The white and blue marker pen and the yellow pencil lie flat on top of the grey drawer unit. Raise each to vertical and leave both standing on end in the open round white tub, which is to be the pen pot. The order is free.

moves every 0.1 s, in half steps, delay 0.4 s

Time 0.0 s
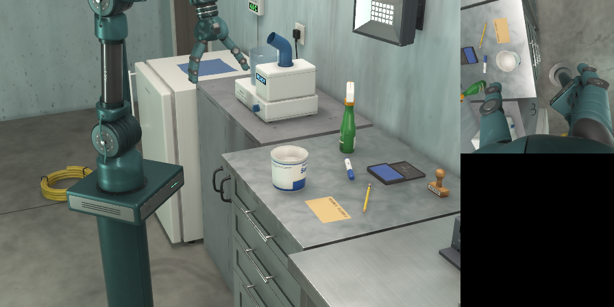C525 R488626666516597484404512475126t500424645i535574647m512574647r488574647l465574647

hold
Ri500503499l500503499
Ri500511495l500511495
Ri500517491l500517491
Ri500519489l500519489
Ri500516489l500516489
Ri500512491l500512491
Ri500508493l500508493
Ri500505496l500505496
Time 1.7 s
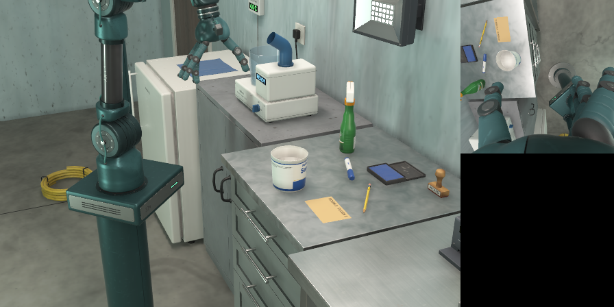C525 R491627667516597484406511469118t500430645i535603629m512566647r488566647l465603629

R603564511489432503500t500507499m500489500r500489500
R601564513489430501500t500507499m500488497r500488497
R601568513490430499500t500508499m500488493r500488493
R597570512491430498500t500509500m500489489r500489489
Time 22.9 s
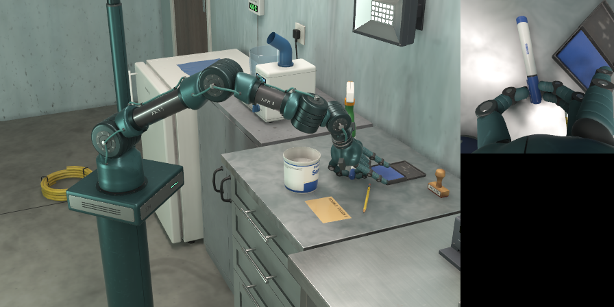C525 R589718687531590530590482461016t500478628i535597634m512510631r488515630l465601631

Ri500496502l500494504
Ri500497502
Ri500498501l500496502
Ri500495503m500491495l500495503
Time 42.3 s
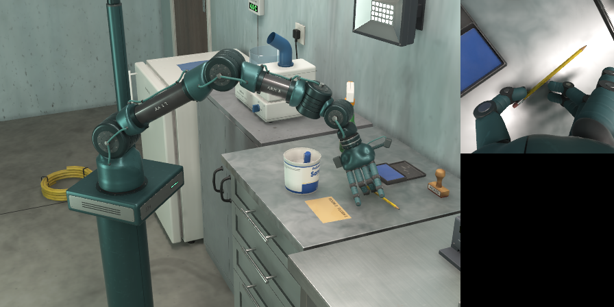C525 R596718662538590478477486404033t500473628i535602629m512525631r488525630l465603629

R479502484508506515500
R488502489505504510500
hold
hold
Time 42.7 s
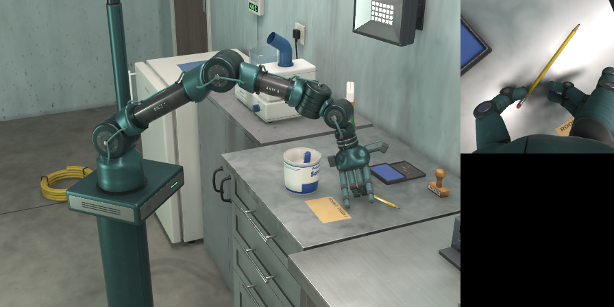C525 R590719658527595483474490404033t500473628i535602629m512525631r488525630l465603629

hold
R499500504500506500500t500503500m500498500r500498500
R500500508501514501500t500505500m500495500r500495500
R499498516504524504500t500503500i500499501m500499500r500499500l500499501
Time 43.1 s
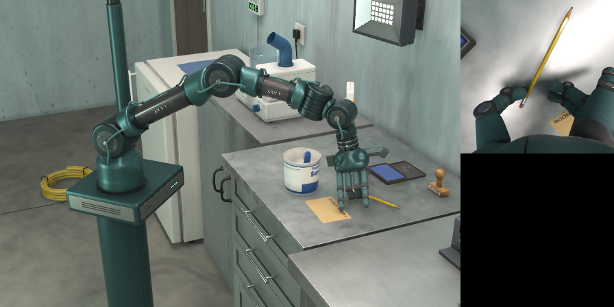C525 R587719656521597485472491404033t500473628i535602629m512525631r488525630l465603629

R500498518506530505500t500505499i500496503m500497499r500497499l500496504
R498498520506532505500t500507498i500494505m500495498r500495498l500494505
R498500517504528504500t500501500i500501499m500498500r500498500l500501499
R498502511503518503500i500503498m500499500l500503497
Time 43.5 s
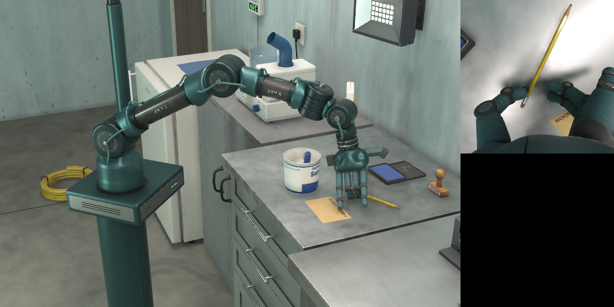C525 R587719657520597485467492406028t500475628i535602629m512522631r488522630l465603629

R499504507501510501500t500502499i500498501m500497500r500497500l500502498
Rt500499501i500502498m500501501r500500501l500504496
Rl500501499
Rl500503497
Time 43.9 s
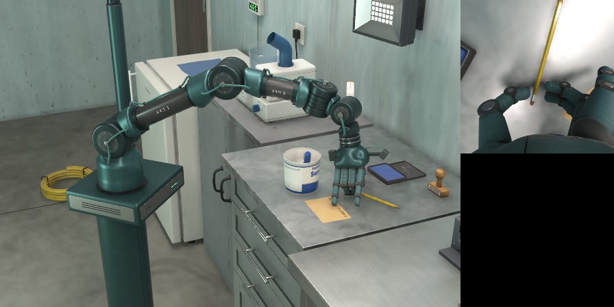C525 R587719661514598485449494414022t500479627i535600632m512519630r488520630l465598633

Rt500501500m500498500r500498500l500504496
Rt500505500m500495500r500495500
hold
Rt500505500m500495500r500495500
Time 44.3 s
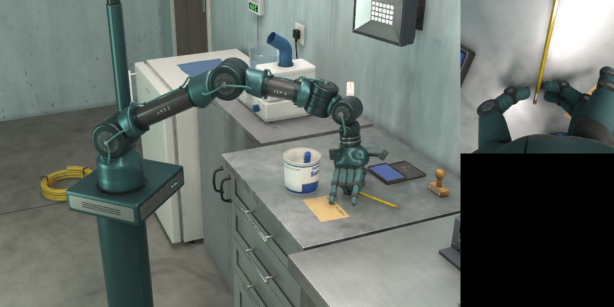C525 R586719661513598485447494415022t500479628i535602629m512520631r488519631l465599633

Rm500495500r500495500
Rt500503500m500495500r500495500
Rt500503500m500495500r500495500
Rt500504500m500495500r500495500
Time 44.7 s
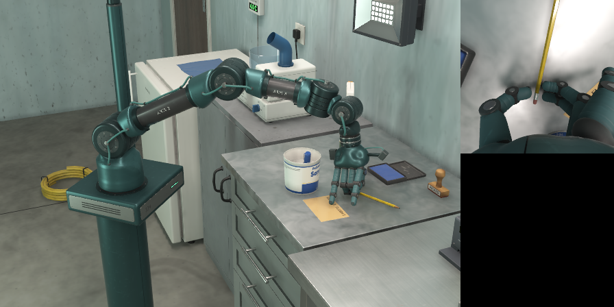C525 R586719661513598485447494415014t500482628i535602629m512515631r488514630l465599633

Rt500505500m500495500r500495500
Rt500505499m500495500r500495500
Rt500501499m500499499r500500499
Rt500502498i500497503m500498498r500499499l500502498
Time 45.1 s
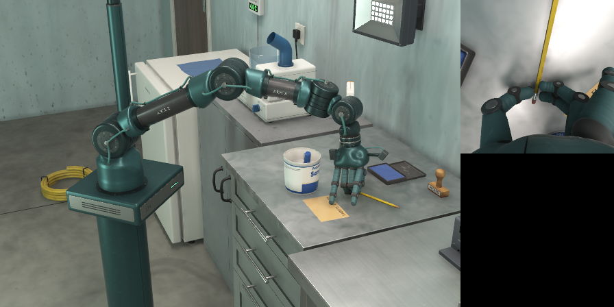C525 R586719661513598485447494415005t500485629i535602629m512509631r488509630l465599633

Ri500495504l500501500
Rt500504498i500494505m500497499r500497499l500499500
Ri500494505r500496499l500498501
Rt500505497i500494505m500496499r500496498l500494504
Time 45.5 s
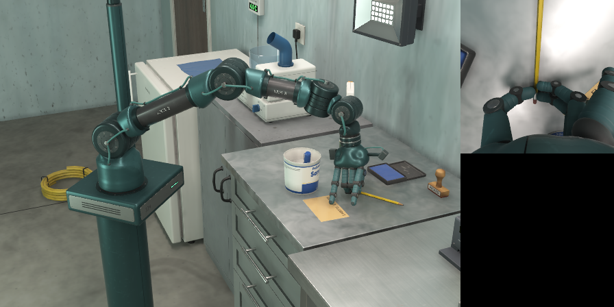C525 R586719661513598485447494415001t500487629i535602629m512507630r488507630l465599633

Ri500493505r500496498l500494505
Rt500506496i500495503m500496498l500494505
Ri500496502m500495498r500495497l500493505
R503500500t500507496i500495503
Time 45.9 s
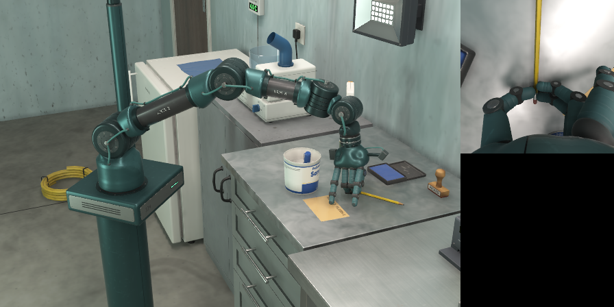C525 R586719661513598485447494415001t500487629i535595635m512506630r488506630l465598633

R503498500t500508495i500493504m500495497
R503490500501500496500i500493504m500494497r500494497l500493505
R501478499498500493500
R497458500492494488500i500495502l500493504
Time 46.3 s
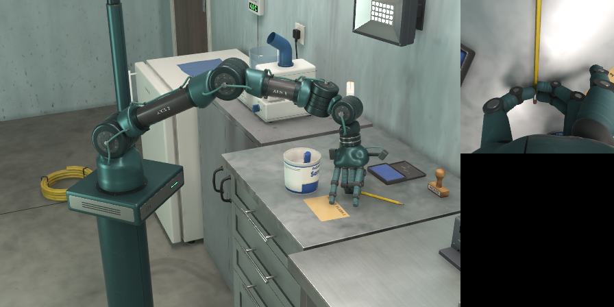C525 R586719661513598484447494415000t500487629i535589639m512506630r488506630l465596635

R493442502485484484500t500506496i500495502m500496498r500496497l500493504
R485422502478470480500l500493504
R479414503470456479500l500493504
R473408503465442485500l500493503
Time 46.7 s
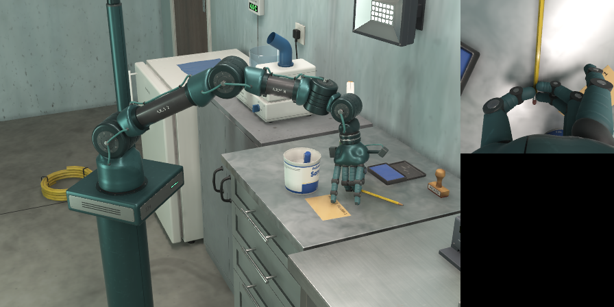C525 R587715661516597483448494415000t500487629i535581643m512506630r488505630l465589639

R472410504460432494500t500507495r500495497
R472410504455426500500t500508495m500495498l500497501
R471412506453426501500r500494497
R469416507451426504500
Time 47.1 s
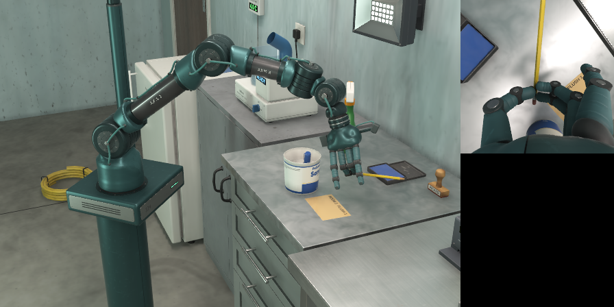C525 R584700662534590473470483406000t500487629i535578645m512506630r488505630l465581644

R469420507448428504500
R469426507445430504500
R468428506442434505500
R469436507441436506500
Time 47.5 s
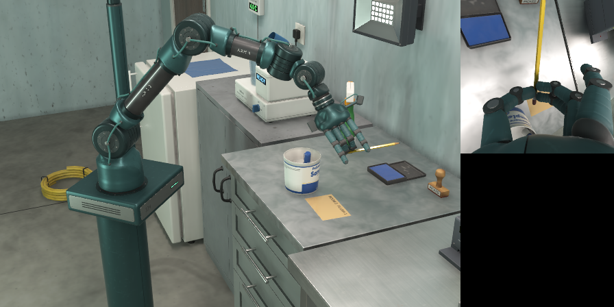C525 R578683663548581467516455412000t500487629i535578645m512506630r488505630l465578645

R468440509438438506500
R468448509437440508500
R467452510432442507500
R467460510430444507500
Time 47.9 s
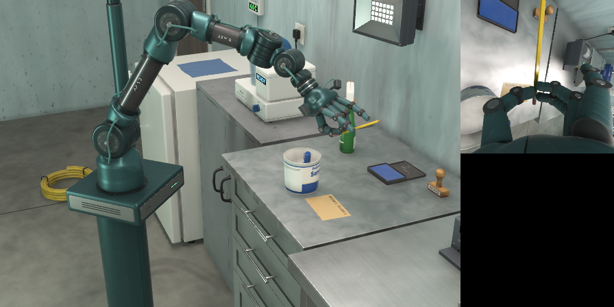C525 R573669664562570463550429450000t500487629i535578645m512506630r488505631l465578645

R465466512427448507500
R465472512427452507500
R465478512424454507500
R465484512421458507500
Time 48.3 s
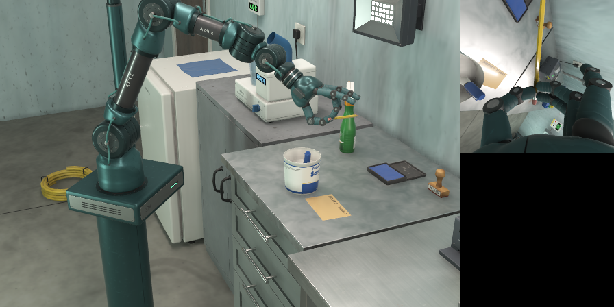C525 R567660666573556462562422505000t500487629i535578645m512506630r488505631l465578645

R464488513420462506500
R464494513420466506500
R464496513420468506500
R468500512428476505500
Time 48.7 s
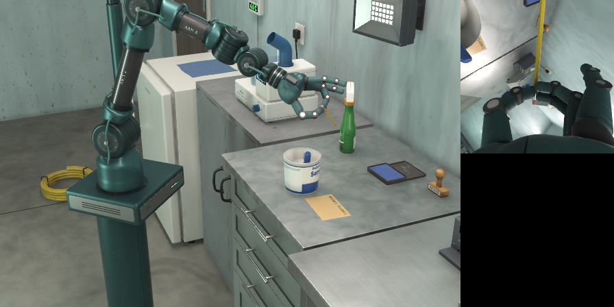C525 R560655668583541461556441558000t500487629i535578645m512506630r488505631l465578645

R472498510439480505500
R481500507458488502500
R487500502472492502500
R495502503486496501500m500496499r500495496
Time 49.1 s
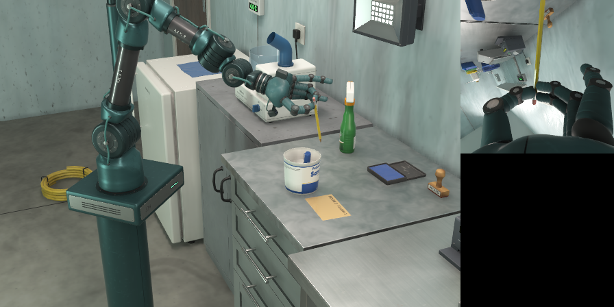C525 R554653671589524463542482589000t500487629i535578645m512506630r488505631l465578645

Rt500506496m500497499r500496497
hold
hold
R500500500499500504500
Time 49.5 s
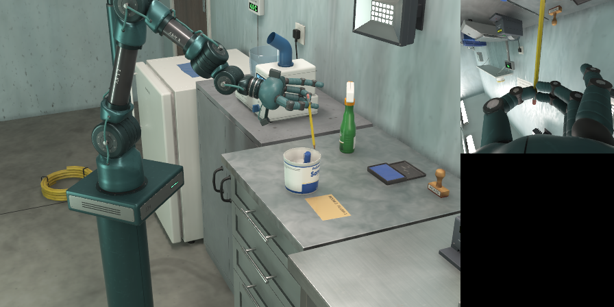C525 R551653672591518464536503593000t500487629i535578645m512506631r488505631l465578645

R500502500499498510500
R503512500500498518500
R507526498500498524500
R514550502500498521500
R521568503500498518500
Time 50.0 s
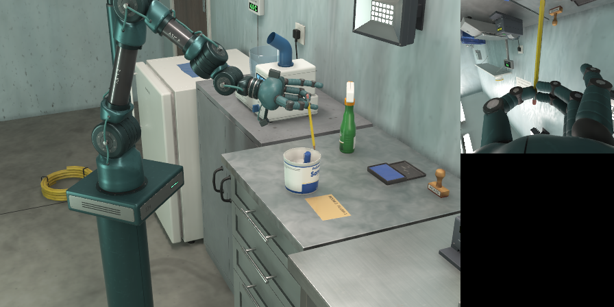C525 R551653672591519464536504593000t500487629i535578645m512506631r488505630l465578645

R527582503501500514500
R529584504499500513500
R527580503499500510500
R523572504499500507500
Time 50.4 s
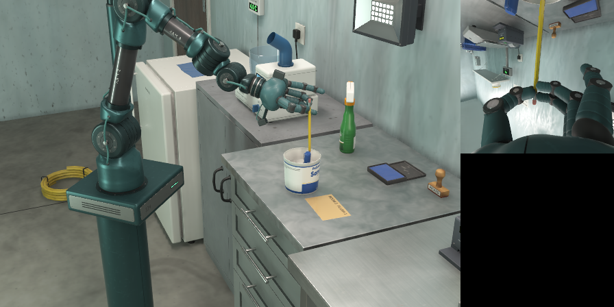C525 R553660672589531465534509594000t500487629i535578645m512506631r488505630l465578645

R516554501500500506500
R510542501
R506526500
R504518501t500505497m500498500
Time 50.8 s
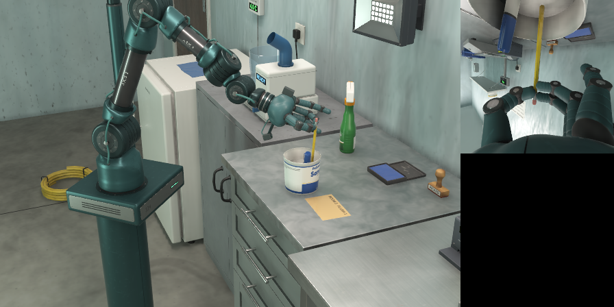C525 R558675672586537465533512594000t500487629i535578645m512506631r488505630l465578645

Rt500502499m500499500r500499499
Rt500499500m500501500r500501500
hold
Rt500498500m500501500r500501500
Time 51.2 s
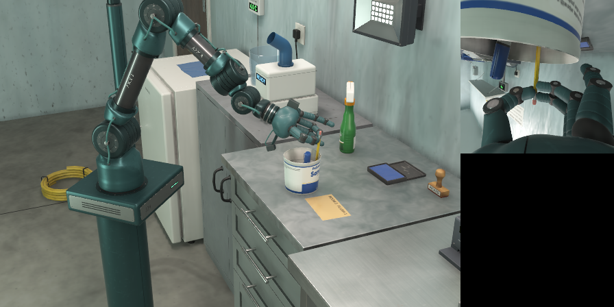C525 R560683673585539465533513594000t500487629i535578645m512506631r488505630l465578645

Rt500498500m500502500r500502500
Rt500496500m500504500r500504500
Rt500494500i500508496m500508500r500508500l500508496
Rt500494500i500514493m500508500r500509500l500514493
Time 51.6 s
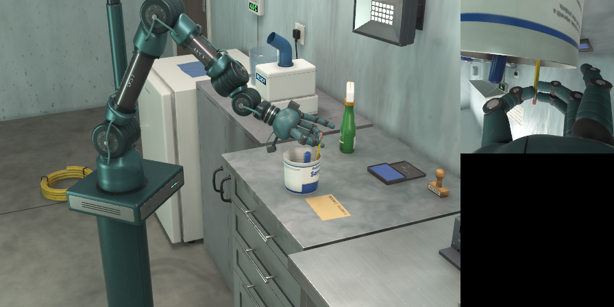C525 R560683673585539465533512594001t500487629i535578645m512507631r488506631l465578645

Rt500495499i500514492m500506500l500514492
Rt500497499i500513491l500513491
Ri500512491r500501500l500512491
hold
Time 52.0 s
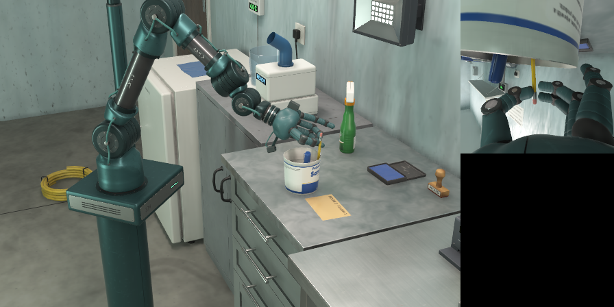C525 R560683673585539465533512594011t500483629i535582643m512512631r488512630l465582643

Ri500505496l500506496
Ri500502498
Rl500501499
Rt500500501
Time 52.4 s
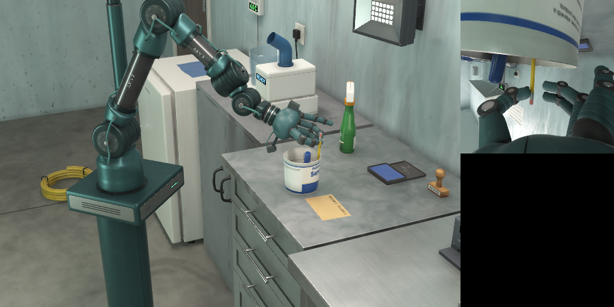C525 R560683673585539465533512594018t500480628i535599632m512516631r488516631l465599632

Rt500501501l500502498
Rt500502500
Rt500502500
hold
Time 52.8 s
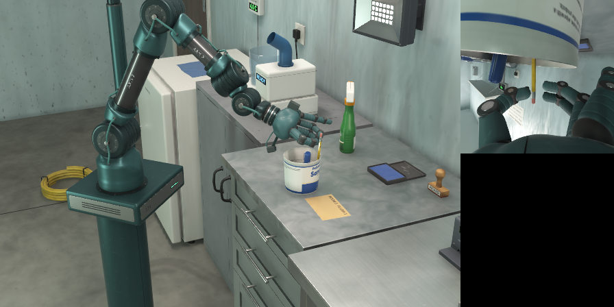C525 R560683673585539465533512594019t500479628i535602629m512516631r488516631l465601631

R496498502
R489492503
R479480508
R467468513t500498500m500503500r500503500
R453450520t500494500m500506500r500506500
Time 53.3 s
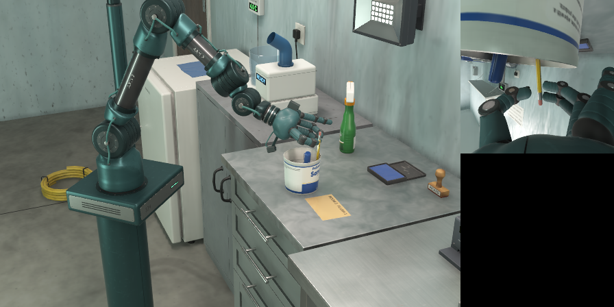C525 R560683673585539465533513594017t500481628i535602629m512516631r488516631l465601631

R440436522t500491500m500509500r500509500
R431420524t500488501m500511500r500511500
R428416524t500487501m500512501r500511501
R435420522t500487506m500512506r500512506
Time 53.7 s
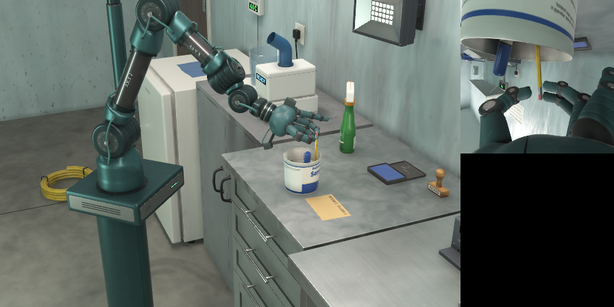C525 R555679674585539465533512594019t500481628i535602629m512518631r488518631l465601631

R444432517t500487510m500512510r500508508
R460450512t500488513m500508512r500510513
R475468507t500488511m500509509r500507509
R490486505t500488507m500509505r500511506
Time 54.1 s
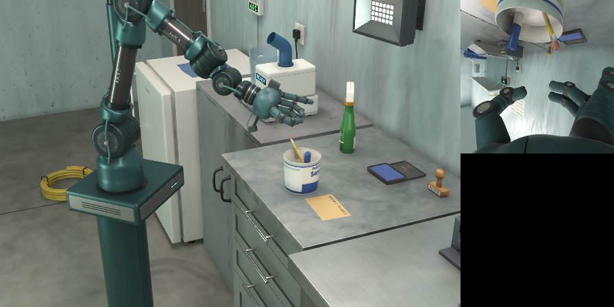C525 R543665679585539465532513594042t500469629i535602629m512530632r488530631l465601631

Rt500488504m500512503r500512503
Rt500489501m500512501r500513501
Rt500488500m500512501r500513501
Rt500488499m500511500r500512500
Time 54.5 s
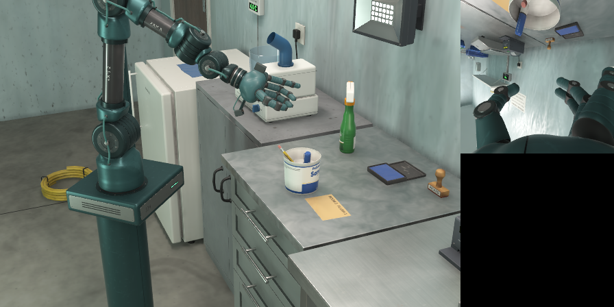C525 R535656681585539465532513594070t500455642i535602629m512544645r488543645l465601631

Rt500486499m500511500r500512500
Rt500486500m500511500r500511500
Rt500491501m500510500r500510500
hold
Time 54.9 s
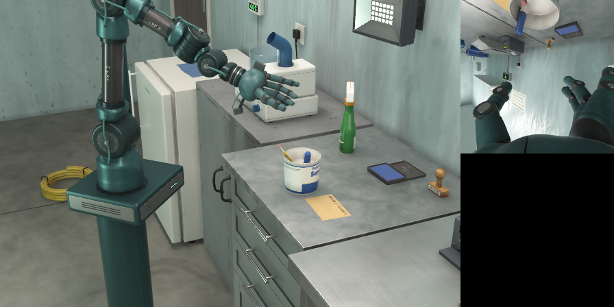C525 R535656681585539465532512594100t500441645i535602629m512559647r488559647l465601631

Rt500496500
Rt500498499r500499500l500502498
R499502499t500503499m500496500r500495500
R497504497t500507499m500492500r500492500
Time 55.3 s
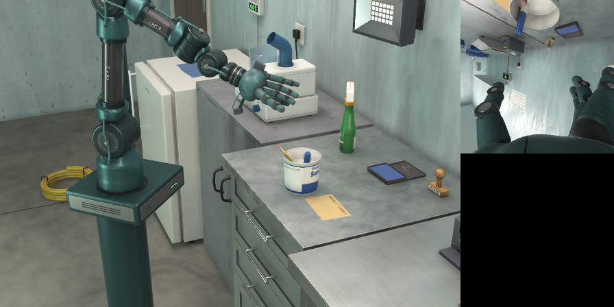C525 R535656681585539465533512594126t500428645i535602629m512573647r488573647l465601631

R494512497503502500500t500509499m500490499r500491499l500502498
R491518495504502498500t500510499m500490499r500490499
R488526495507502498500t500509500m500490500r500490500
R487528491507500498500t500507500m500490500r500490500
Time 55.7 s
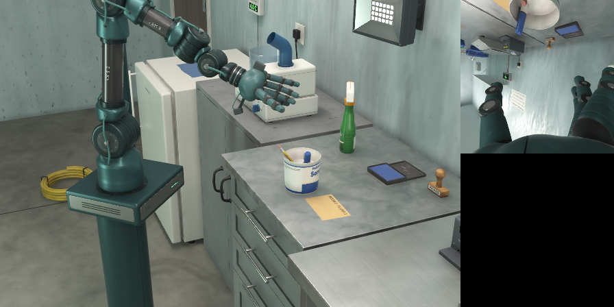C525 R535656681585539465533512594124t500428645i535602629m512571647r488570647l465601631

R485532492507500498500t500506500m500489500r500489500
R484534491507502498500t500506500m500489500r500489500
R485534492507502498500t500507499m500489497r500489497
R484534491508502497500t500508499m500489492r500489492
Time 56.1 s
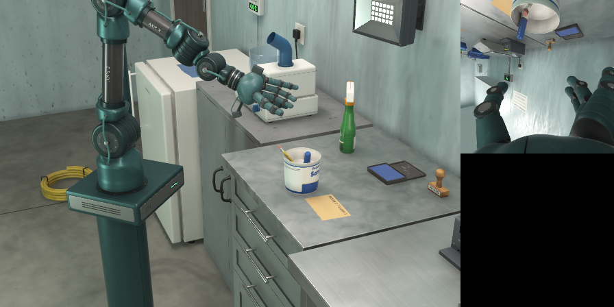C525 R534659681585539466534509594101t500438645i535602629m512558647r488558647l465600631

R484532491508502497500t500509499m500489488r500489488
R484532491507502498500t500509498m500490487r500490487
R485532492507502498500t500510494m500490491r500490491
R485534492507502498500t500511491m500490496r500490496
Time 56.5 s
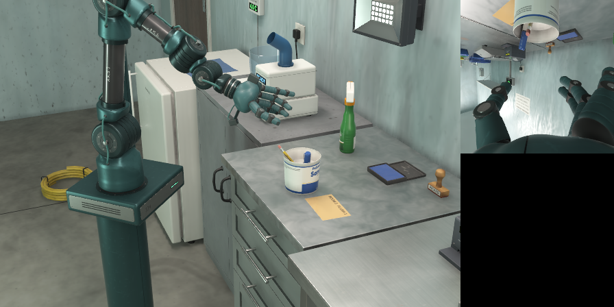C525 R531666679585540467535505594081t500445645i535602629m512544645r488544645l465600631

R488534492507500498500t500510489m500490499r500490499
R491532492507500498500t500510488m500495500r500495500
R495530493t500509491m500495500r500495500
R498530496t500509495
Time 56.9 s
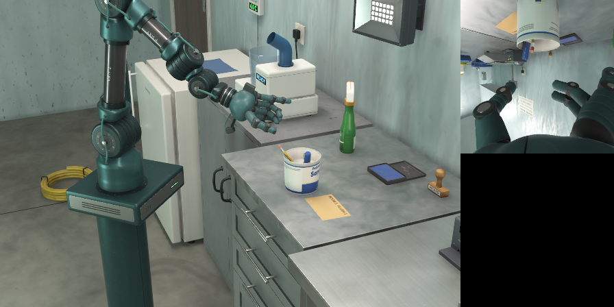C525 R528672677586540467536499593056t500455642i535602629m512530631r488530631l465600631

R503530497t500507499
R504530498t500507501
R508528500t500503501
R507528498t500504499i500498502m500497499r500497499l500501499
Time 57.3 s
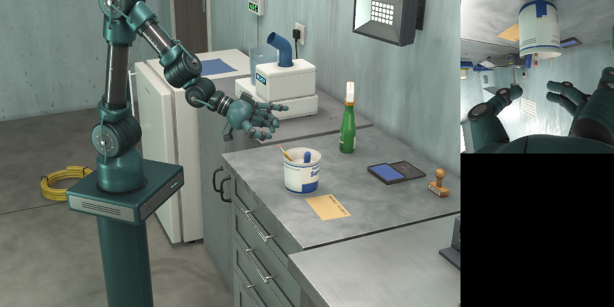C525 R526678676586540469536495593036t500468628i535602629m512522631r488522631l465600631

R507526498t500502500i500501500m500499500r500499500l500502498
R505524497
R506518500t500504499i500498502m500498499r500498499l500501499
R503512500t500503500i500500499m500501500r500501500l500504496
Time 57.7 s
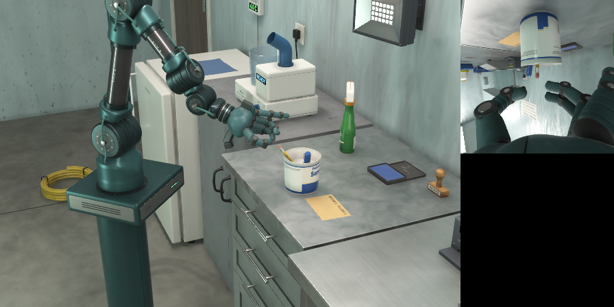C525 R527683676586540469536495593028t500474629i535602629m512520631r488520631l465600631

R501506501i500501499l500504496
Rl500504496
Ri500504497
Ri500503497
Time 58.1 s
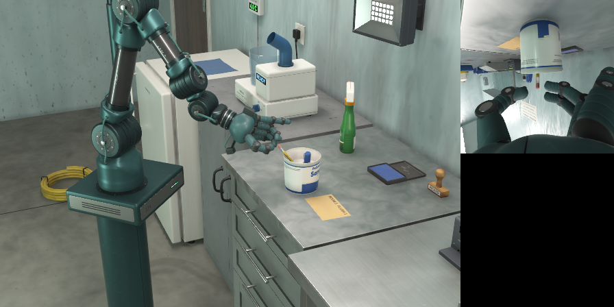C525 R528687675586540469536495593024t500476628i535601631m512518630r488518630l465599633

Ri500501499
R501500499t500503500m500498500r500498500l500504497
R504502498501500499500t500501499m500499500r500499500
R508506497t500501500r500500501
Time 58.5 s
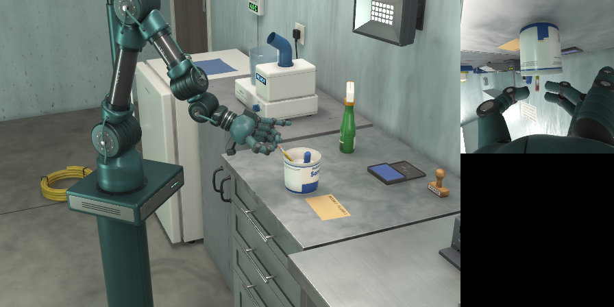C525 R528688675586540469536495593024t500478629i535602630m512520630r488520630l465599632

R515510495504500498500
R519512493504500498500t500502499i500498501m500499499r500499499l500499501
R522512490504500498500t500501500i500500499m500498500r500498500l500500499
R521510492504500498500i500501500m500499500r500498500l500499500
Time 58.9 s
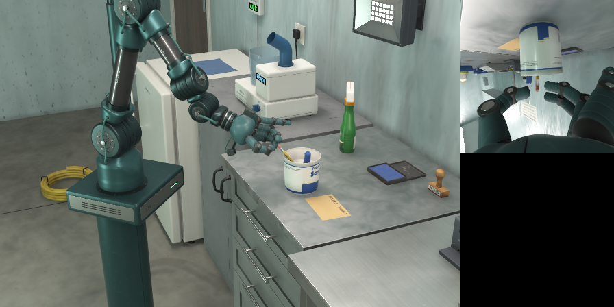C525 R529688675586540469536495593022t500479628i535602629m512519630r488519630l465602630

R517510493t500502499i500498502m500498499r500498499l500496503
R511506497501500499500t500501500i500501500m500499500r500499500l500502499
Ri500500501r500499500l500501500
Rt500499501i500501499m500501501r500500501l500502498
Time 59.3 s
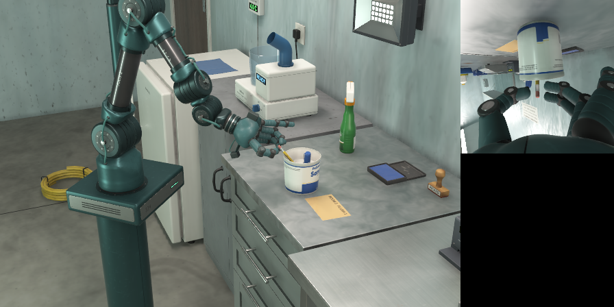C525 R532690674587540470536492593020t500480628i535601630m512518630r488518630l465601630

Rt500500501
Rt500502500i500501499m500498500r500498500
Rt500505500m500496501r500495500
Rt500505500r500495500
